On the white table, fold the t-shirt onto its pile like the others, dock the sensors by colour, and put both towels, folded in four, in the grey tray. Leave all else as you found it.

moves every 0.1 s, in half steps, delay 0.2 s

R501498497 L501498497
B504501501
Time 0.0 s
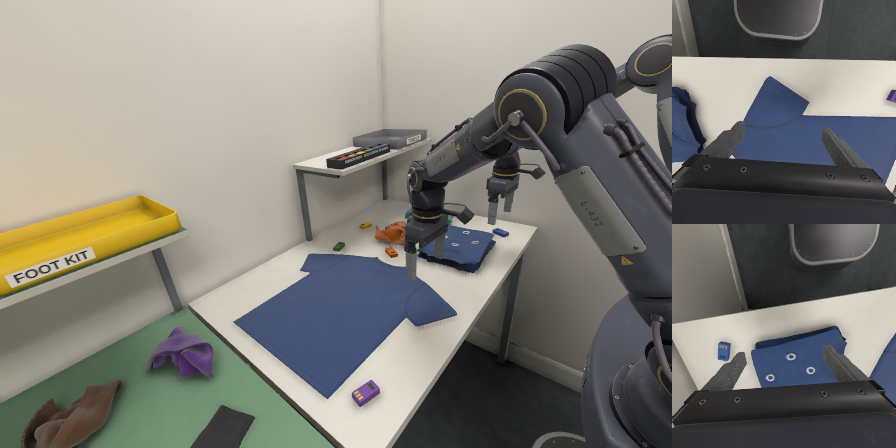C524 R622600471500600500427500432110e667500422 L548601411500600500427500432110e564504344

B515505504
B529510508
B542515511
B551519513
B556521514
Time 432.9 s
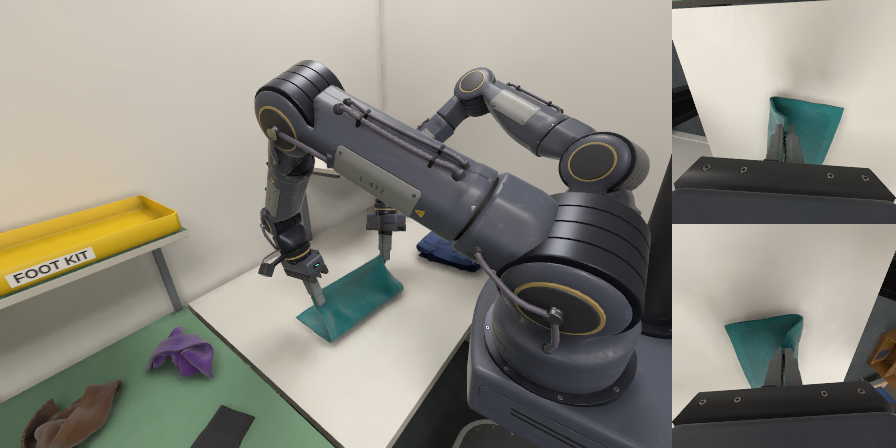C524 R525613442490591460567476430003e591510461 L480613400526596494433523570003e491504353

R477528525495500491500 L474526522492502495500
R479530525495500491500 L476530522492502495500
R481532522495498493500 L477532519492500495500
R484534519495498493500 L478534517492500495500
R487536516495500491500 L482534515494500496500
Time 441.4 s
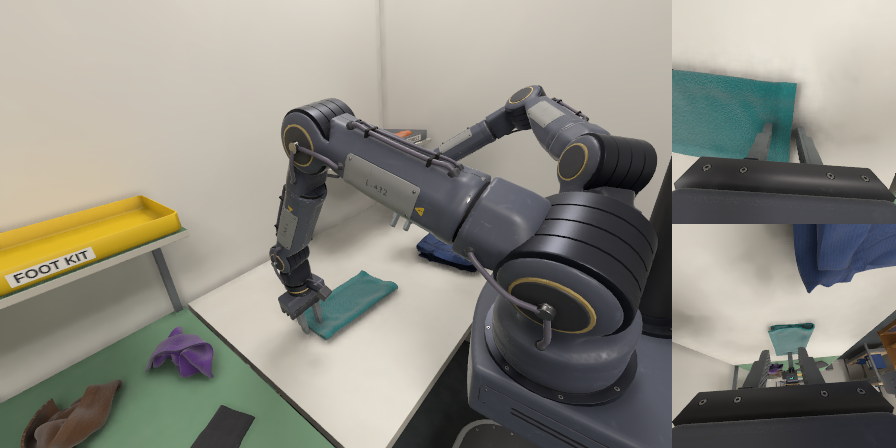C524 R543603474449570451569500428039e632520471 L475635404510599509427514433033e495511364

L505504502505500496490
L508506504505500496500
L508504504505500496490
L508504504504500494500
L504504500504500494497
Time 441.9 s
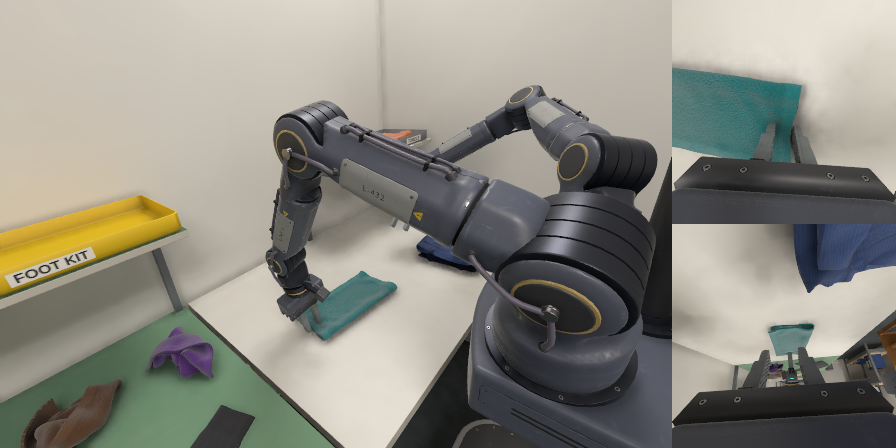C524 R543603473449570451569500428039e632520471 L475635405514598514428519433015e493512361

L506504500
L504502500503500497493
L507502502501500497493
L504504499502500499500
hold
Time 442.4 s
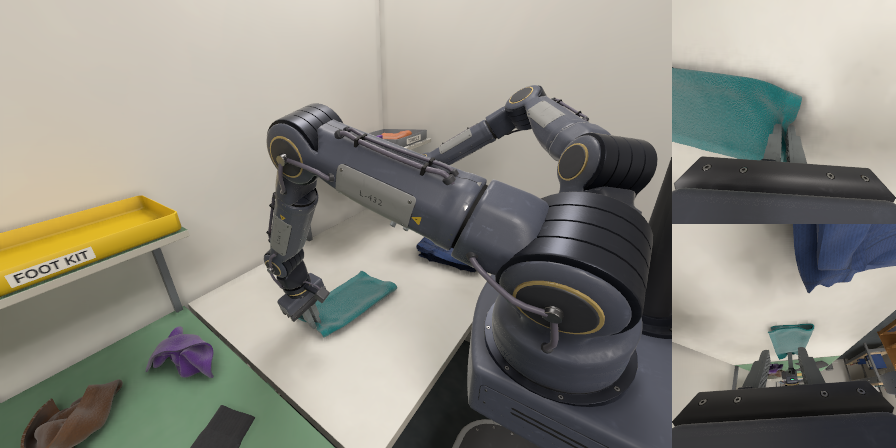C524 R543603474449570451569500428039e632520471 L476634405517597516429524434006e491512359

hold
L504496499501500497500
L504486499503500497500
L504472500504500494500
L506458504504500494500
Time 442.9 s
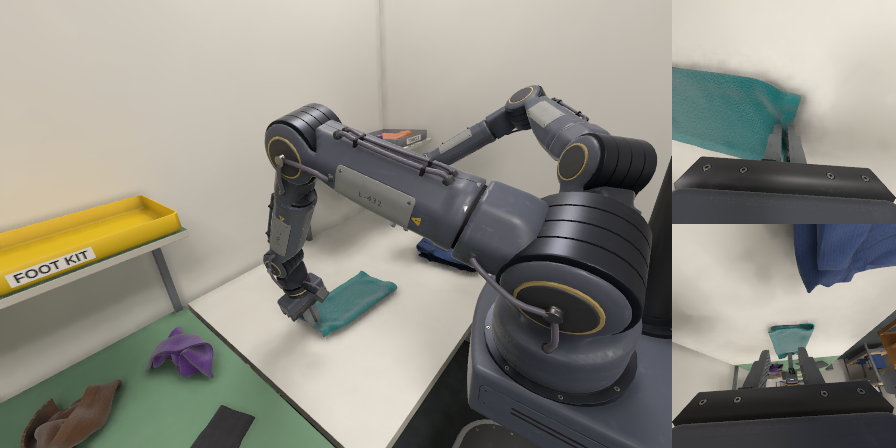C524 R543603474449570451569500428039e632520471 L476633405518597518429525434006e491512358

L509452507
L514456508499500503500
R501498497 L518458513
L519462516497500503500
L516472515497500503500
